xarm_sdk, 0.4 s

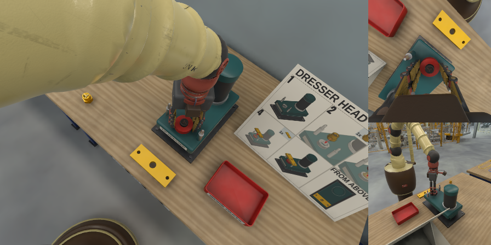R 639 174 975, 0 0 -100, -81 58 0, 54. Camera 424 10 1514, 36 27 -89, 79 -60 13
arm.set_servo_cartesian([639.2, 173.9, 975.4, -179.9, 0.1, -125.7])
arm.set_gripper_position(348)

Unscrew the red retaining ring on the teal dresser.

arm.set_servo_cartesian([639.4, 174.5, 975.5, -179.7, 0.4, -124.2])
arm.set_gripper_position(279)
